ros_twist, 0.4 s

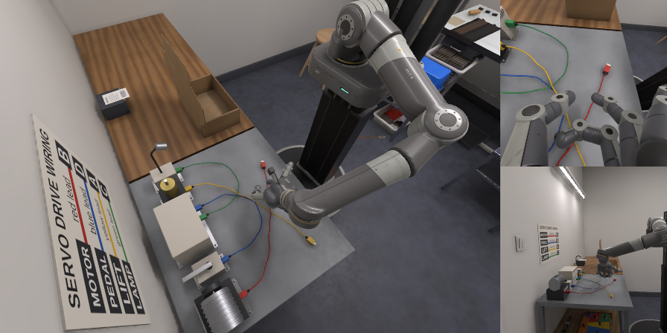R 499 109 887, -10 -70 -71, -99 12 3, 28, tips 0 -27 176, 30 125 157, 0 24 178, -30 -25 119. Camera 800 399 1669, -33 -42 -84, -80 61 1

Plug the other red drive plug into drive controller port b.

twist: {linear: {x: -0.100, y: -0.122, z: -0.011}, angular: {x: -0.02, y: -0.07, z: -0.71}}
gripper: {position: 0.028}
thumb: {thumb_x: 0.000, thumb_y: 0.000, thumb_z: 0.000}
index: {index_x: 0.000, index_y: 0.000, index_z: 0.000}
middle: {middle_x: 0.000, middle_y: 0.000, middle_z: 0.000}
ring: {ring_x: 0.000, ring_y: 0.000, ring_z: 0.000}
